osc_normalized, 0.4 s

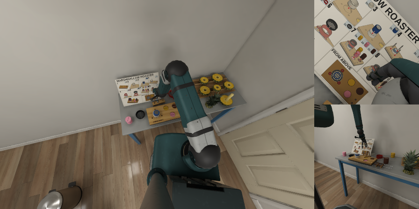R 568 249 1010, 0 0 -100, 91 41 0, 96, tips 15 -12 123, 21 105 125, 4 105 125. Base. Camera 5 180 1871, 48 5 -87, 10 -100 0

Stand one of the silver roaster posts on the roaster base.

[-0.009, 0.015, -0.067, 0.002, 0.001, 0.015, -0.24, 0.001, 0.117, 0.004, -0.001, -0.100, 0.005, 0.001, -0.103, 0.001, 0.000, 0.000, 0.000]
